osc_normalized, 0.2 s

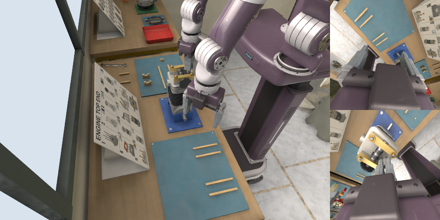R 360 -2 271, 0 1 -100, -65 -76 0, 9. L 398 269 282, 0 0 -100, 70 -72 0, 94. Base. Camera 587 657 787, -12 -65 -75, -98 21 -2

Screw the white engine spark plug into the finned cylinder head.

[-0.003, 0.001, -0.001, -0.003, -0.003, -0.674, 0.91, 0.000, 0.000, 0.000, 0.000, 0.000, 0.000, -1.00, 0.000, 0.000, 0.000]
